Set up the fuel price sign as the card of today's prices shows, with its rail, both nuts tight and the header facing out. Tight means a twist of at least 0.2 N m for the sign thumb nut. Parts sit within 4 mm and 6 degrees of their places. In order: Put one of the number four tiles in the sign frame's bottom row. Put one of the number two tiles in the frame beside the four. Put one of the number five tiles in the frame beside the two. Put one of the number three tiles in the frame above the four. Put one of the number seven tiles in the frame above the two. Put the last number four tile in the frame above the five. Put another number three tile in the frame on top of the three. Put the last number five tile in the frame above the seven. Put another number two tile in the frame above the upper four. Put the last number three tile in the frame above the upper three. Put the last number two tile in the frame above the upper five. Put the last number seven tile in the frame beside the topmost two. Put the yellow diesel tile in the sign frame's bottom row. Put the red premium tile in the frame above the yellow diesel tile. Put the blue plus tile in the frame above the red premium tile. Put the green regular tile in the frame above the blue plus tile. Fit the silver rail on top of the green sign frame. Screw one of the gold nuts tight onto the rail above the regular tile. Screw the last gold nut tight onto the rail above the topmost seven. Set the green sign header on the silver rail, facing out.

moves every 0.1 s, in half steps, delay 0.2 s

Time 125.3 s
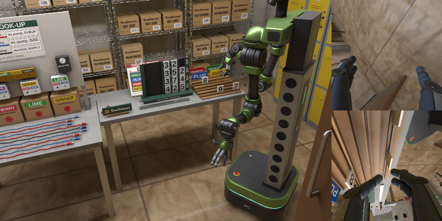C529 R606717771466589469546487412017t500482646i512517647m488517647e674723723 L562767557462581455552559562126t500575645i512426647m488426647e628722637

R603554491510520501500
R570548492508514499500
R538532496506508500500
R517518496
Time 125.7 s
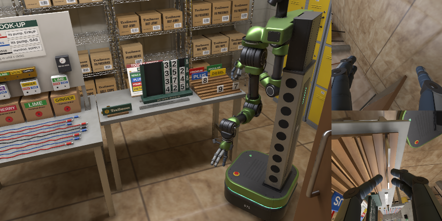C529 R630728771460590480533494406017t500482646i512517647m488517647e690724698 L562767557462581455552559562126t500575645i512426647m488426647e628722637

hold
hold
hold
hold
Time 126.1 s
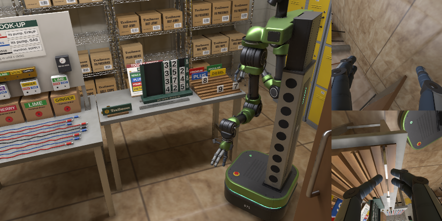C529 R633731770460590483531495405017t500482646i512517647m488517647e691723695 L562767557462581455552559562126t500575645i512426647m488426647e628722637

hold
hold
R498500499
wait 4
R502514501
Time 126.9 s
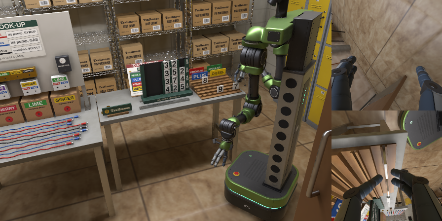C529 R633731770460590483531496405017t500482646i512517647m488517647e691723695 L562767557462581455552559562126t500575645i512426647m488426647e628722637

R503530500
R503546500
R501552498t500504500i500495500m500495500
R501544498t500505500i500494500
R501530498t500505500i500494500m500494500
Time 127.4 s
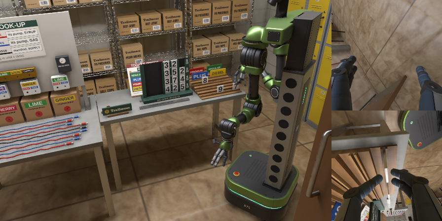C529 R633735770460590483531495405017t500482646i512517647m488517647e692723693 L562767557462581455552559562126t500575645i512426647m488426647e628722637

R501516498t500505500i500494500m500494500
Rt500505500i500494500m500494500
Rt500505500i500494500m500494500
Rt500501499i500498499m500498499
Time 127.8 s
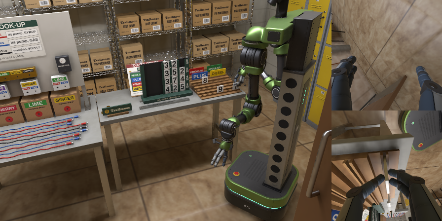C529 R633741770460590483531495405006t500488646i512511647m488511647e694722690 L562767557462581455552559562126t500575645i512426647m488426647e628722637

Rt500504498i500496498m500497498
Rt500508496i500494497m500494497
R500490500t500510496i500493497
R500472500t500509496m500494497
R490444502499498502500m500493497
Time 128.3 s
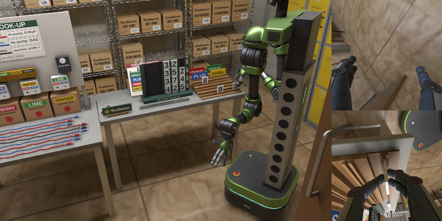C529 R633741770460590483531495405002t500489645i512508647m488509647e694722690 L562767557462581455552559562126t500575645i512426647m488426647e628722637

R472416508496496502500
R440402512490490502500i500492497
R403402517486486504500
R375410517482482503500
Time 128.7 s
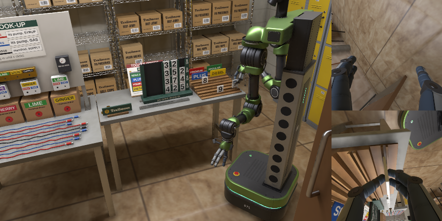C529 R631732771460590481532495405001t500490645i512508647m488509647e692723694 L562767557462581455552559562126t500575645i512426647m488426647e628722637

R359414513483480501500
R354412504486482501500
R355408494492484501500
R360404485496488502500
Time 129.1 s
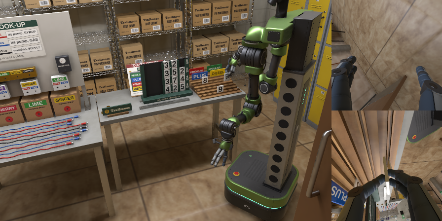C529 R608716773462587468542486410001t500490645i512508647m488509647e675723723 L562767557462581455552559562126t500575645i512426647m488426647e628722637

R364400478502492501500
R367396473504496501500
R367396470507500504500
R367394468509504505500
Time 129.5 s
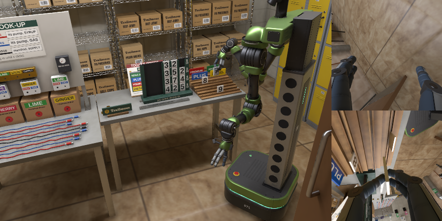C529 R588703770464587465547485413001t500490645i512508647m488509647e660717734 L562767557462581455552559562126t500575645i512426647m488426647e628722637

R368396466512508505500
R368396466510510503500
R367398470510514503500
R365400476510516501500
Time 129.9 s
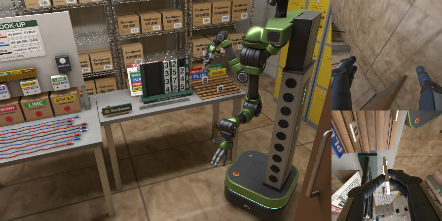C529 R566686765462588471545490411001t500490645i512508647m488509647e640707739 L562767557462581455552559562126t500575645i512426647m488426647e628722637

R363404485508518499500
R362416498508518499500
R366432514507516498500
R383456526506512500500
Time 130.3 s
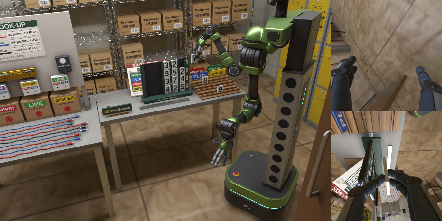C529 R544670761460589478538494408001t500490645i512508647m488509647e621692738 L561768557462581455552559562126t500575645i512426647m488426647e628722637

R410478534506508500500
R443494530
R473500522
R492502512500502503500
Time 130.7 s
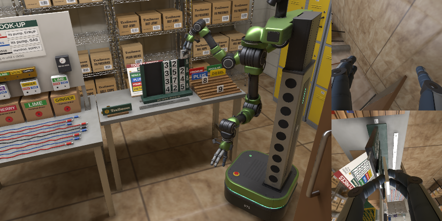C529 R525663765460590483532496405001t500490645i512508647m488509647e608677737 L561768557462581455552559562126t500575645i512426647m488426647e628722637

hold
hold
hold
R503498500
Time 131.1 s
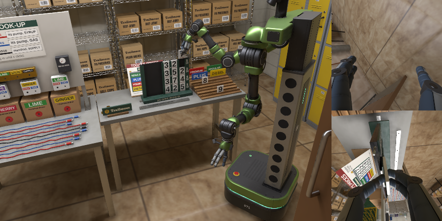C529 R522664766459590484531497405001t500490645i512508647m488509647e607675738 L562768557462581455552559562126t500575645i512426647m488426647e628722637

hold
hold
R506496500
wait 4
R501504508498498499500
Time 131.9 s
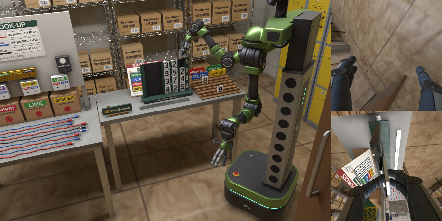C529 R523664766459590484531497405001t500490645i512508647m488509647e607675738 L561768557462581455552559562126t500575645i512426647m488426647e628722637

R497510516497496497500
R496514523
R495516525
R497514519
R501514511500500500500
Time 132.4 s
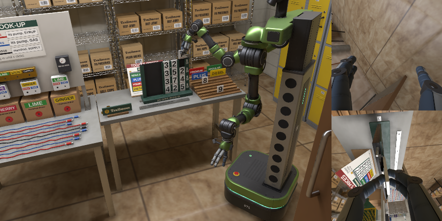C529 R522665768461590482532496405001t500490645i512508647m488509647e607674739 L561768557462581455552559562126t500575645i512426647m488426647e628722637

R502520504
R503526500
R504532498
R504534498
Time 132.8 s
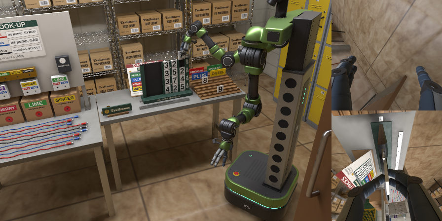C529 R521668771461590482532495406001t500490645i512508647m488509647e608675740 L561768557462581455552559562126t500575645i512426647m488426647e628722637

R504524498
Ri500491496
hold
hold
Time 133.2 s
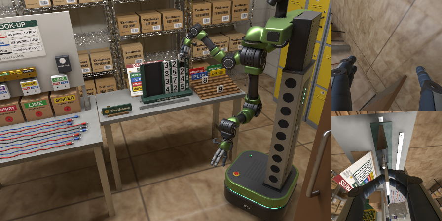C529 R521673771461590482532495405001t500490645i512508647m488509647e610678739 L561768557462581455552559562126t500575645i512426647m488426647e628722637

hold
R503496500t500504499i500496498m500497499
R503492500t500501500i500500501m500499500
Rt500499500i500502500m500502500
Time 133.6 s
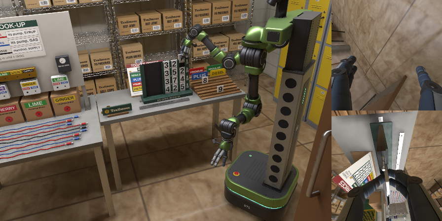C529 R522674770461590482532495405001t500490645i512508647m488509647e610678739 L561768557462581455552559562126t500575645i512426647m488426647e628722637

R503492500t500497500i500503500m500503500
R503494500t500496499i500503499m500504499
R503490500t500493500i500507500m500506500
R503478500t500495500i500506500
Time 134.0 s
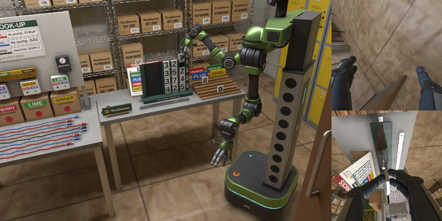C529 R521673770461590482532495405007t500487645i512511647m488511647e610678739 L561768557462581455552559562126t500575645i512426647m488426647e628722637

R506460502m500504500
R520436507500498500500
R542422515500496500500
R579440528500492497500
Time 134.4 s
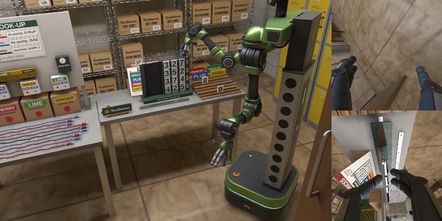C529 R522669770461590482532495405017t500482645i512517647m488516647e609676740 L561768557462581455552559562126t500575645i512426647m488426647e628722637

R611476540498490496500i500500499
R625528544498486493500
R624568543497486492500
R612598535495484490500
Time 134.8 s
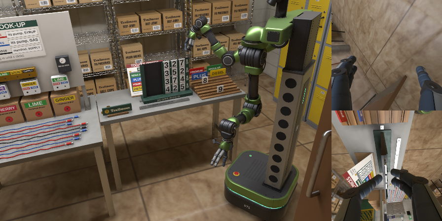C529 R534661775463591481536495407017t500482645i512517647m488517646e610674744 L561768557462581455552559562126t500575645i512426647m488426647e628722637

R601612529494484489500
R591614523494486489500
R581606517494488489500
R566586512495490490500
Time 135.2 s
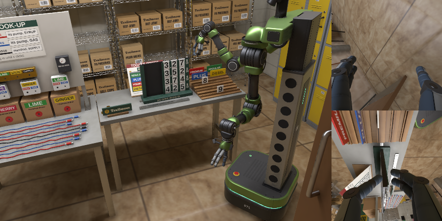C529 R551676781469592475544491410018t500482645i512517646m488517646e622687749 L562767557462581455552559562126t500575645i512426647m488426647e628722637

R549562508
R529536504
hold
R506504500500498500500
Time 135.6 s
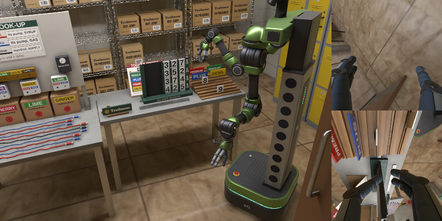C529 R562690783475593472547486413018t500482645i512517646m488517646e632697748 L562767557462581455552559562126t500575645i512426647m488426647e628722637

hold
hold
hold
B504500500
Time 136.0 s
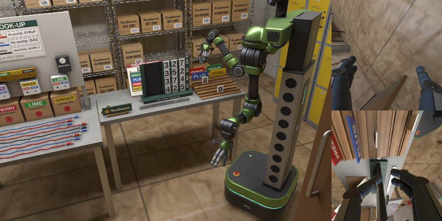C529 R563691784475593471548486414018t500482645i512517646m488517646e633699748 L562767557462581455552559562126t500575645i512426647m488426647e628722637

B514501500
B529502500
B542503500
B550504501
B550504501
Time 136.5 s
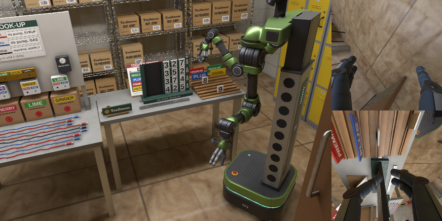C529 R560690786475593472548487413018t500482645i512517646m488517646e629699751 L558767560462581455551559562126t500575645i512426647m488426647e624722640

B544503500
B532502500
B517501500
hold
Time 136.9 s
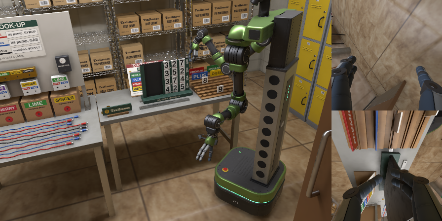C529 R541692798476593471548486414018t500482645i512517646m488517646e613698762 L540768572463581455552559562126t500575645i512426647m488426647e607722651

hold
hold
hold
hold
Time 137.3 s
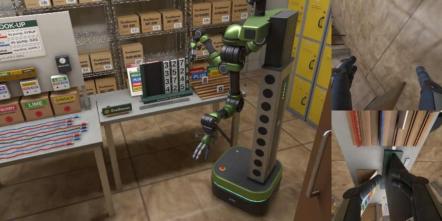C529 R539691800475593471548486414018t500482645i512517646m488517646e609699764 L538767573462581455551559562126t500575645i512426647m488426647e604722654

hold
hold
hold
hold
